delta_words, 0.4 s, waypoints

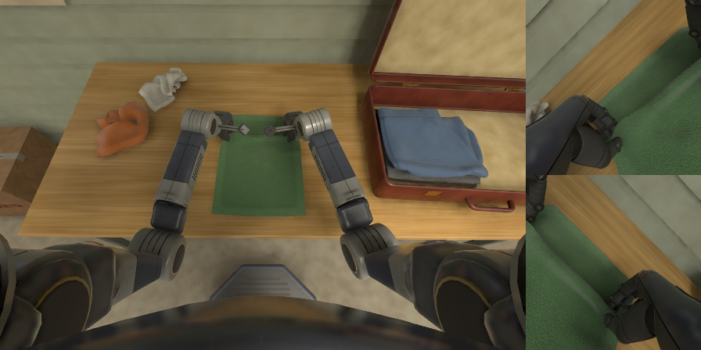R 89 671 478, 0 100 0, -15 0 99, 2, tips 16 42 123, 21 58 125, 4 58 125, -13 55 122, -28 56 109. L -118 672 482, 1 100 0, -15 0 -99, 1, tips 16 -44 122, 20 -61 125, 4 -59 124, -13 -55 122, -27 -57 109. Base. Head 0 63. Camera 1496, 0 89 45, 100 0 0

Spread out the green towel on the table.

R up 30 near 15 close 2t502523489i499484494m501492497r500498499l500498500 L up 30 near 15 tipaway 0 close 1t502480491i500516494m499505497r500500500l500500500 B500500500
